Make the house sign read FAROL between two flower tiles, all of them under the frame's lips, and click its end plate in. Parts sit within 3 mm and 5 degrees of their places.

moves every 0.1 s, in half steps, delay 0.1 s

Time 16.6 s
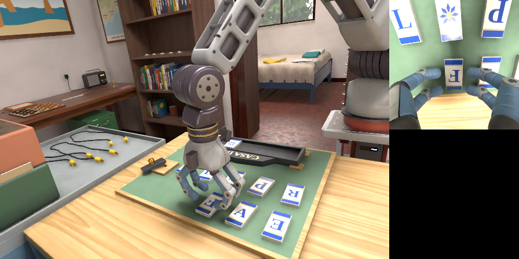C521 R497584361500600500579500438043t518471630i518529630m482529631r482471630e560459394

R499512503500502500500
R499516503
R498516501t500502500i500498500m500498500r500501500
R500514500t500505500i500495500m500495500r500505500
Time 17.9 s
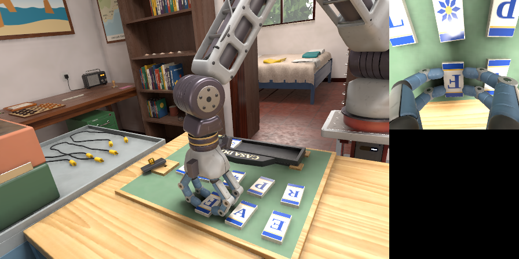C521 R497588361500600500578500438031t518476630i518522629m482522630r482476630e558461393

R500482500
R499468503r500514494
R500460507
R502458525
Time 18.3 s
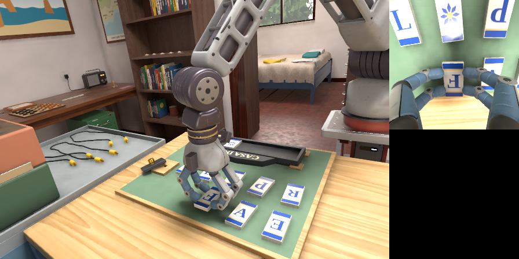C521 R497583362500600500578500438030t518476630i518522629m482522630r482476630e559459394

R504466547
R505478575
R507490593500498500500
R509496603
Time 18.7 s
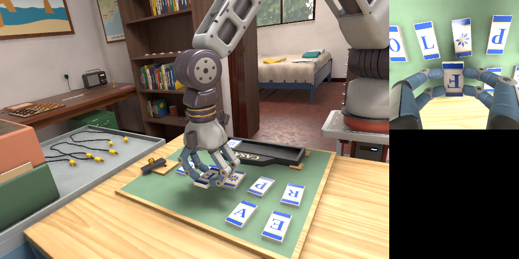C521 R498577374500600500578500438030t518476630i518522629m482522630r482476630e563453401

R509500606500498500500
R508500609502498499500
R508500609502496499500
R510498608
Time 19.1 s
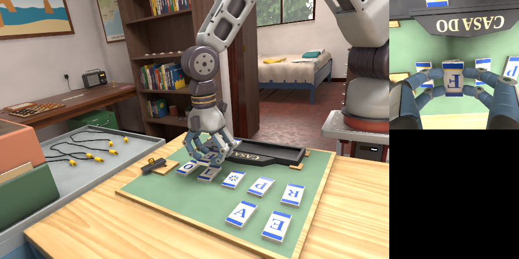C521 R500577397500600500579500439030t518476630i518522629m482522630r482476630e564448412

R509500606
R509502606501498502500
R509506606
R507510600502498499500
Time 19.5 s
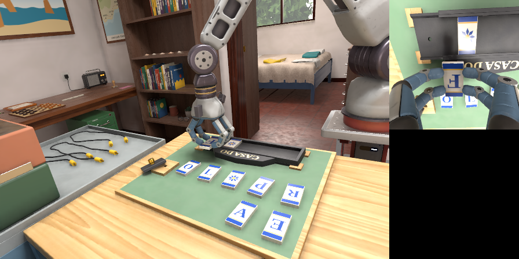C521 R502578424500600499581500441030t518476630i518522629m482522630r482476630e566445427

R508514590502498499500
R504516566
R503514541
R502510518
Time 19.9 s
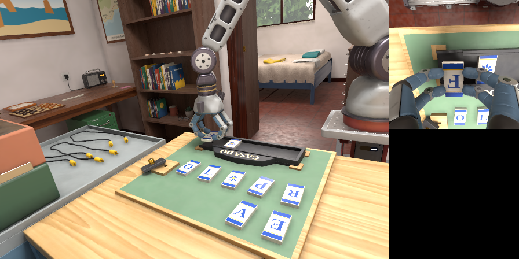C521 R503581438500600500581500442030t518476630i518522629m482522630r482476630e565446434

R502506506
hold
hold
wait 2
R500504500
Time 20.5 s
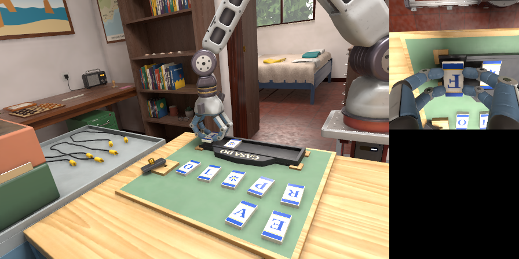C521 R503582440500600500581500442030t518476630i518522629m482522630r482476630e564446435

R502510499t500508495m500488495
R503516501
R503518501t500506497i500491497m500491497r500511496
R500516500t500502499i500497499m500497499r500504499
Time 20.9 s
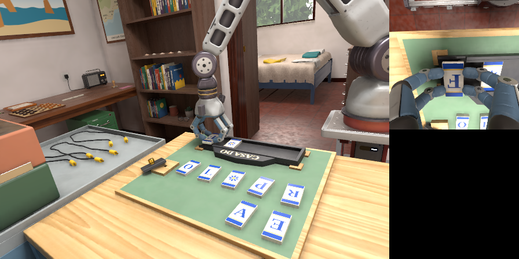C521 R504584440500600500581500442030t518476630i518522629m482522630r482477630e562448435

R500512500t500499500i500499500m500500499r500499500
Ri500501500m500501500
R500502500t500498501
Ri500501500m500501500r500498501
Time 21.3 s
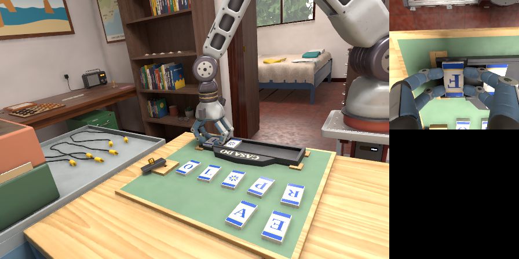C521 R504586440500600500581500442033t518475629i518523630m482524630r482476630e561448435

Rt500496501i500503500m500503500r500496501
Rt500495500i500504499m500504499r500495500
Rt500497500
Ri500503500m500502500r500499500
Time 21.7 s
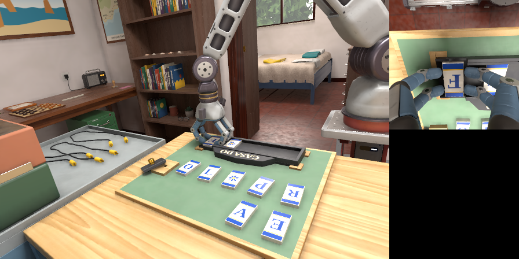C521 R504586440500600500581500442040t518470630i518526630m482527630r482472630e561449435

R500500500499498498500t500501500
R499496498496498493500i500501501m500501501
R499494498490500488500
R504496495488500484500
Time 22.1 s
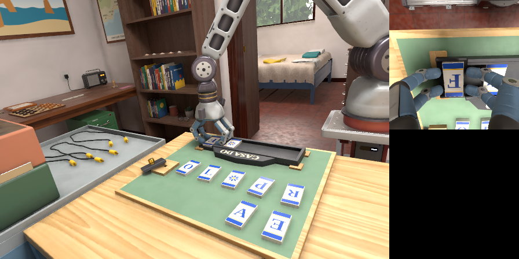C521 R504586439502600499582497442042t518471630i518529630m482528630r482471630e561449436

R512498492490500485500
R522498483494500490500
R534498476
R543500470
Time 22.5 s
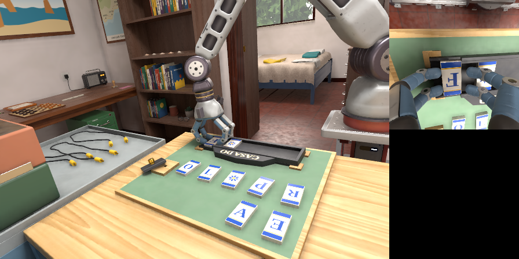C521 R508585436512599491581485443042t518471630i518529630m482529630r482471630e560450436

R544500469
R541500471
R534500476
R522500483
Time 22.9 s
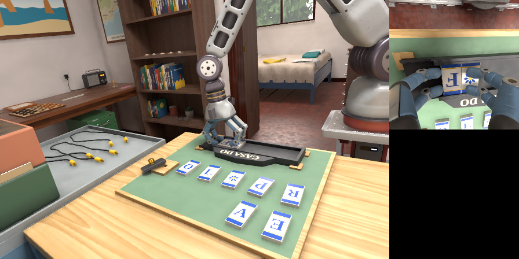C521 R516585431512599491581485443042t518471630i518529630m482529630r482471630e563447433

R511498491
hold
hold
hold
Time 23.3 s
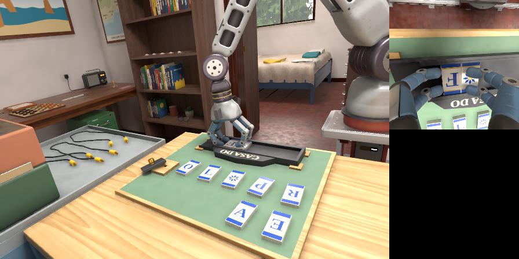C521 R519585428512599491581485443042t518471630i518529630m482529630r482471630e565445432

R500494500
R500484500
R499474498501502502500
R498470494503508501500
R499474479504524500500
